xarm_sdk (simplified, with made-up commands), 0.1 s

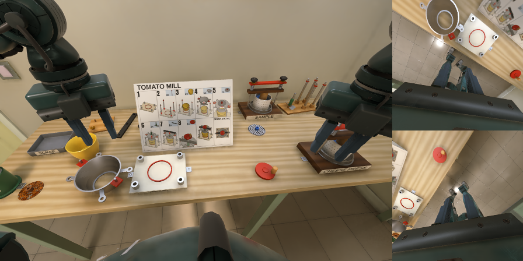R 330 -236 318, 0 0 -100, -50 -87 0, 31. L 332 232 317, 0 0 -100, 50 -87 0, 38. Base. Head 5 42. Camera 110 4 547, 74 7 -67, 9 -100 0
right.set_servo_cartesian([330.2, -236.2, 318.2, -179.9, 0.0, -29.7])
right.set_gripper_position(236)
left.set_servo_cartesian([331.6, 232.4, 317.1, 179.9, -0.1, 29.9])
left.set_gripper_position(294)
base.move(0.0, 0.0, 0.0)
head.move(4.9, 42.0)

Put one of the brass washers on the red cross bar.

right.set_servo_cartesian([332.4, -234.0, 318.0, -180.1, 0.1, -29.7])
left.set_servo_cartesian([333.7, 234.9, 315.7, 179.9, 0.2, 29.9])
base.move(32.9, 18.1, 1.7)
head.move(4.8, 42.1)
